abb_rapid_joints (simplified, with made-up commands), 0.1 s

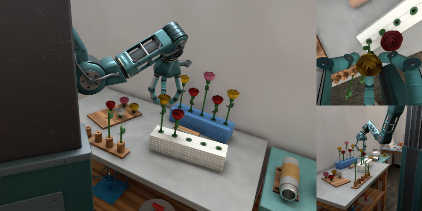R joints 89 20 99 38 -100 123, 151 -420 217, 0 0 -100, -94 33 -1, 39, tips 0 -29 152, 24 14 152, -24 14 152. Torso joints 784. Base. Camera -537 -71 583, 80 -38 -46, -39 -92 8
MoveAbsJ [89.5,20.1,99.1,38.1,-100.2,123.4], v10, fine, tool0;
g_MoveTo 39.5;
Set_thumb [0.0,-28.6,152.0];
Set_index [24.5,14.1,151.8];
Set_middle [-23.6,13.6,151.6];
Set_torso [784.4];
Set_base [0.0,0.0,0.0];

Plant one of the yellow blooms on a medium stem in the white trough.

MoveAbsJ [89.5,20.3,99.4,38.1,-100.5,123.7], v20, fine, tool0;
g_MoveTo 41.5;
Set_thumb [0.0,-30.6,152.0];
Set_index [24.8,14.7,151.7];
Set_middle [-24.6,14.6,151.6];
